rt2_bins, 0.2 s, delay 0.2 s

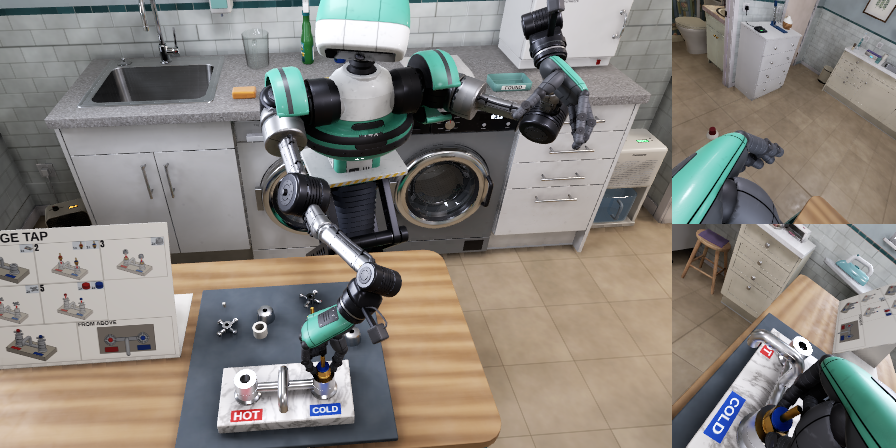R 650 -283 107, 8 -3 -100, -17 -98 1, 12, tips 15 27 124, 15 63 126, 6 45 63, -10 42 57, -22 41 51. L 525 192 480, 43 -65 -63, -72 -67 19, 96, tips 15 12 123, 21 -106 124, 4 -106 125, -13 -107 122, -28 -104 102. Base. Camera 1210 -414 923, -75 22 -63, 28 96 -1

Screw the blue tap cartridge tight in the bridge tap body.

0 129 128 129 128 129 187 210 128 125 128 128 131 128 128 128 128 128 127 129 128 128 128 128 128 128 128 128 128 0 128 128 128 128 128 128 128 128 128 128 128 128 128 128 128 128 128 128
